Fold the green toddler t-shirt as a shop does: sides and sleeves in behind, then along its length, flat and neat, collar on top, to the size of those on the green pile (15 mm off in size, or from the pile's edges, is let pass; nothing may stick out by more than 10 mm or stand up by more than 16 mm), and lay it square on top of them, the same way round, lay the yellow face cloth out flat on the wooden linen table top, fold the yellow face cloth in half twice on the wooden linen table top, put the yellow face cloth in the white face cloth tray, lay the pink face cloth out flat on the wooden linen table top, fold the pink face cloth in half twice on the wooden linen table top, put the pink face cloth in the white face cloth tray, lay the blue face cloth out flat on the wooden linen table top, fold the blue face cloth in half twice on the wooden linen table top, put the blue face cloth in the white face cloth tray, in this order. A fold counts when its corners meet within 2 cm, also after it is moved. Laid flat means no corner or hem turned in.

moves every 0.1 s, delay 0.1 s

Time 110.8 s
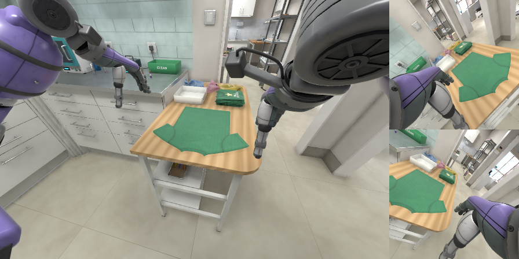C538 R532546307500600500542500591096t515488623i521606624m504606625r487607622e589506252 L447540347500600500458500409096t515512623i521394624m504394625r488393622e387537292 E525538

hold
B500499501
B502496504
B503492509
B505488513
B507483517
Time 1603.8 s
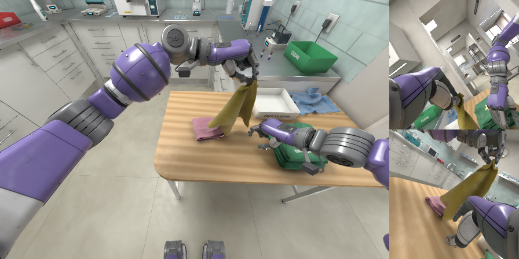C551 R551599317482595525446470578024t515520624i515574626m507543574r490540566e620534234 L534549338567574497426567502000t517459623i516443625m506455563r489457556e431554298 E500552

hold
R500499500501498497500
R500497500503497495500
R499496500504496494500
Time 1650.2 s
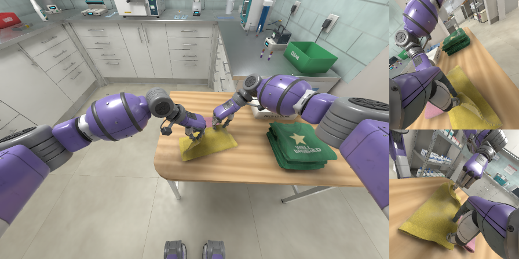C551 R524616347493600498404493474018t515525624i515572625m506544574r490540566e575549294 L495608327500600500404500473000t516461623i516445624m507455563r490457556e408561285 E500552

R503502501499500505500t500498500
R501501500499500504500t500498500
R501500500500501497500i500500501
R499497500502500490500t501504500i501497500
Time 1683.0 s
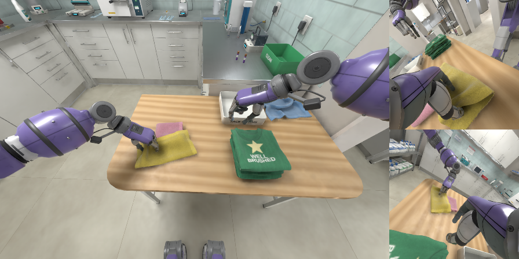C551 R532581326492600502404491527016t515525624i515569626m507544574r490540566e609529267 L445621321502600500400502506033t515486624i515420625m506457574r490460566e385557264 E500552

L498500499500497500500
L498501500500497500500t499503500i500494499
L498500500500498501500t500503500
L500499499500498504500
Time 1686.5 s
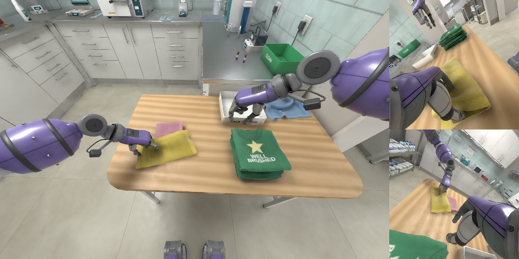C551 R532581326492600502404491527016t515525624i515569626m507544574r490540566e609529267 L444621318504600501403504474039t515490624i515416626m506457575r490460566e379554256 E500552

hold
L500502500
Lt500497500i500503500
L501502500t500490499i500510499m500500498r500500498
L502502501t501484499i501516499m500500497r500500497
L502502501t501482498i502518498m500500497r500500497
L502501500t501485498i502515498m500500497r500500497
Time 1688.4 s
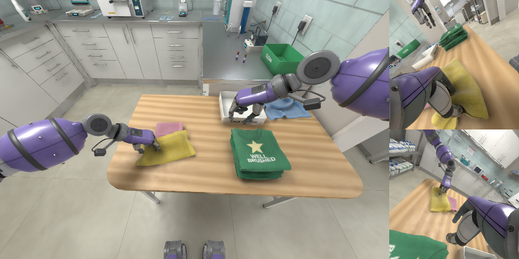C551 R532581326492600502404491527016t515525624i515569626m507544574r490540566e609529267 L447621319504600501403504474020t515478624i515430625m506456574r490460566e380555257 E500552

L502502500t501482496i502517496m500500497
L502501500t501486496i502513496m500500497r500500497
L502501500i501509498m500500497r500500497
L502501500t501492498i501509498m500500497
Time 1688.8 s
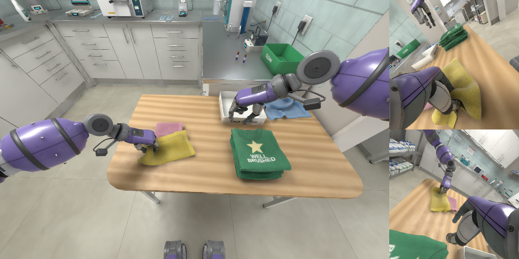C551 R532581326492600502404491527016t515525624i515569626m507544574r490540566e609529267 L448621319504600501403504474000t516464622i516442623m507456569r490460562e380556258 E500552

L502502501t501492498m500500497r500500497
L503502501t501490498i501510497m500500497
Lm500500497r500499497
L503502500t501489497i502510497m500500497
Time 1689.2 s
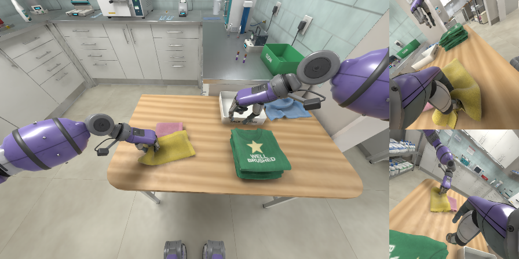C551 R532581326492600503404491527016t515525624i515569626m507544574r490540566e609529267 L449622319504600501403504474000t515464623i516443623m507456566r490459559e381556258 E500552

L503502500t501488496i502511496r500499498
L503501501m500499498r500499498
L503502501
L503502501m500499499r500499499
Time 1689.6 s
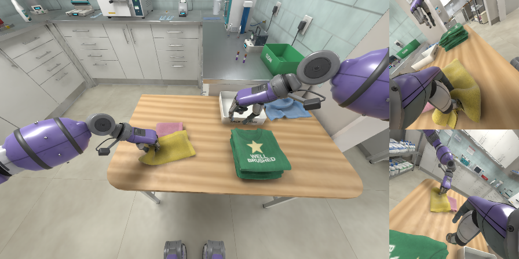C551 R532581326492600502404491527016t515525624i515569626m507544574r490540566e609529267 L450621320504600501403504474000t516464623i516443624m507456563r490458556e381556259 E500552

hold
L502501500
L503501500
L503502501
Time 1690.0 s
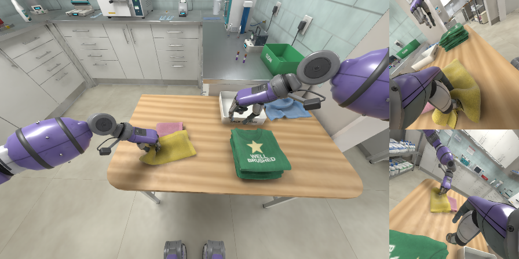C551 R532581326492600502404491527016t515525624i515569626m507544574r490540566e609529267 L451621320504600501403504474000t515464623i516443624m507455563r490457556e382557259 E500552

L503502501
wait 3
L501501500
hold
hold
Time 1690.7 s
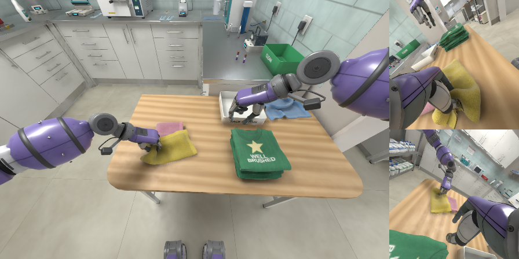C551 R532581326492600502404491527016t515525624i515569626m507544574r490540566e609529267 L451621320504600501403504474000t516464623i516443624m507455563r490457556e382557260 E500552

L501497500500500501500
L502493501499500502500
L504489502499500503500i502512496
L505488502499500504500
L506487501499501505500t501487496
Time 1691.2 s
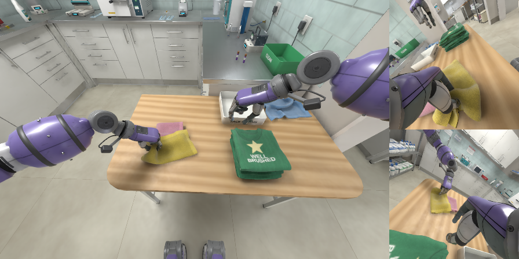C551 R532581326492600502404491527016t515525624i515569626m507544574r490540566e609529267 L452619320502600500403502474000t516464623i516443624m507455563r490457556e382556261 E500552

L507488502498500506500
L509488502498500506500
L509489502498500507500t501486496i502513496
L509488503498500507500i502513495
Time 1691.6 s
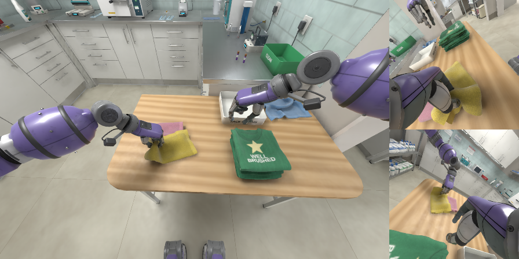C551 R532581326492600502404491527016t515525624i515569626m507544574r490540566e609529267 L455613321493600498404492475000t516464623i516443624m507455563r490457556e385555266 E500552

L509488503498500507500
L510489503498500507500t501485495i502514495
L510490503498500507500
L509491503499500507500
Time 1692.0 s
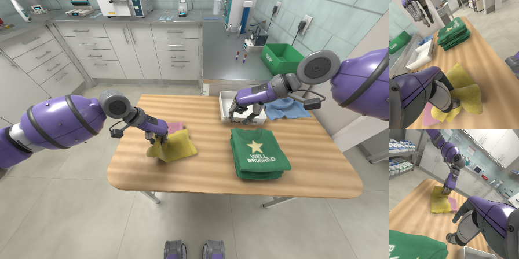C551 R532581326492600502404491527016t515525624i515569626m507544574r490540566e609529267 L458609322484599495405483475000t515464624i516444624m507455563r490457556e388554271 E500552

L509491502499500506500t501484495
L509491502499500506500
L507493502498500505500
L507494502498500504500t502483494i503515494
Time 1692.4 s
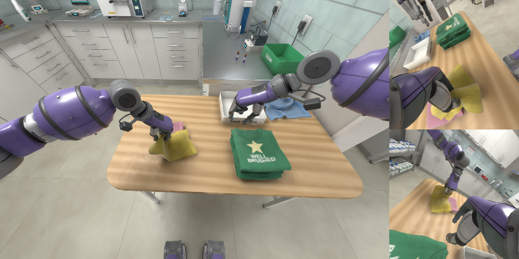C551 R532581326492600502404491527016t515525624i515569626m507544574r490540566e609529267 L461606323475597494407474475000t515464624i516444625m507455563r490457556e392553277 E500552

L505496502499500504500
L503497501
hold
hold
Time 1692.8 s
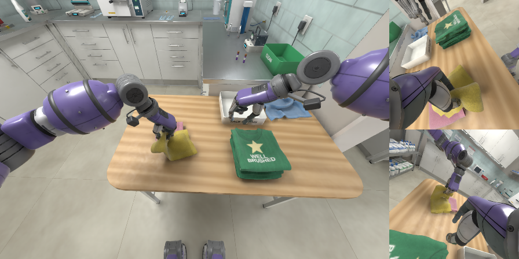C551 R532581326492600502404491527016t515525624i515569626m507544574r490540566e609529267 L463604323470595492408469475000t516464624i517444625m507455563r490457556e396553280 E500552

hold
hold
R502500500 L502500501499501502500
R503499499 L504500501499501505500
R505499499 L506499502498500507500
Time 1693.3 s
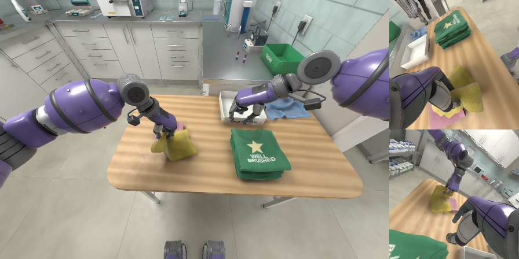C551 R533581326492600502404491527016t515525624i515569626m507544574r490540566e610529266 L464603323467594492409466477000t516464624i517444625m507455563r490457556e397552282 E500552

R505499498500500501500 L506499502498500509500
R506499498 L507499502497500510500
R506499498 L508500502497500510500
R507499498 L508500502497500511500
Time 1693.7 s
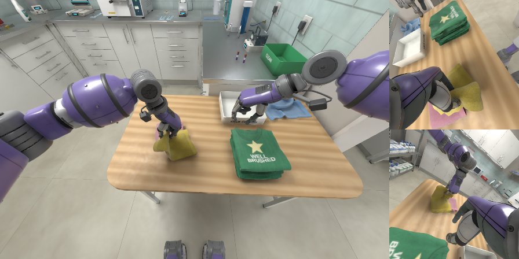C551 R535580326491600502404490527016t515525624i515569626m507544574r490540566e611529264 L466603324455589488414454478000t516464624i517444625m507455563r490457556e404552288 E500552

R507499498500500501500 L508500502497501512500
R508499498 L508501502497501513500
R509499498 L508502502497500513500
R509498498501500501500 L508503502497500513500e527494514
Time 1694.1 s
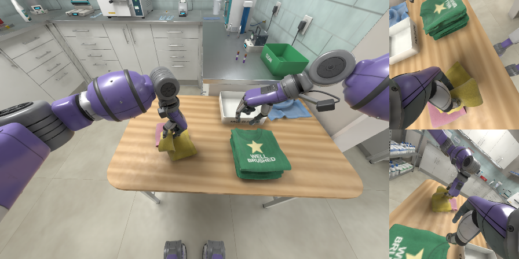C551 R538580325490599503404490527016t515525624i515569626m507544574r490540566e612529262 L468603325442580485422440480000t516464624i517444625m507455563r490457556e412551293 E500552

R508498498 L508504502497500513500
R508498498 L508505502497500514500
R509499498 L508507502497500514500
R509499498500500501500 L508507502497500514500
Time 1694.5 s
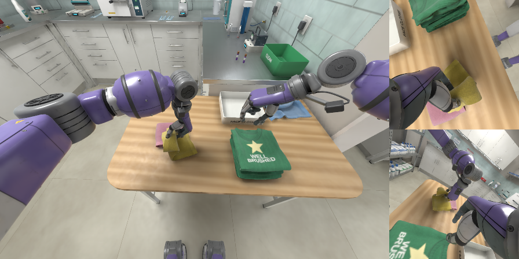C551 R542579324489599503404489527016t515525624i515569626m507544574r490540566e613529259 L471605326427565481437424484000t516465624i517444625m507455563r490457556e427549299 E500552

R508499498 L507507502497500513500
R508499498500500501500 L506507501497500513500e530496507
R508498498 L505507501497500512500e529493506
R507499498 L505507502497500511500e528495504
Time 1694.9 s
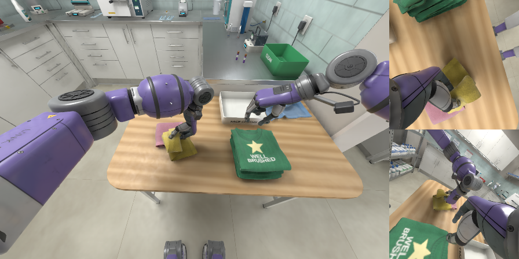C551 R545579323488599504404487526016t515525624i515569626m507544574r490540566e614529257 L473607326417552479450414487000t516465624i517445624m507455563r490457556e436549301 E500552

R507498498500500501500 L505508502497500510500
R506499498 L504508501497501510500
R506498499 L503507501498501509500
R505499499 L503506500498500508500
